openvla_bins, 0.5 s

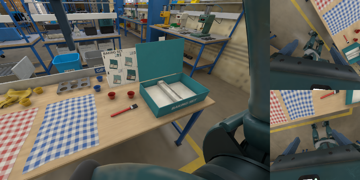R -181 -76 176, 0 77 64, 92 -25 30, 110. L -424 58 -13, 8 72 69, 45 -64 62, 110. Base. Head -23 40. Camera 552, 0 -76 -64

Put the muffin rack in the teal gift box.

128 128 128 128 128 128 255 85 182 183 111 45 31 255 128 128 128 128 128
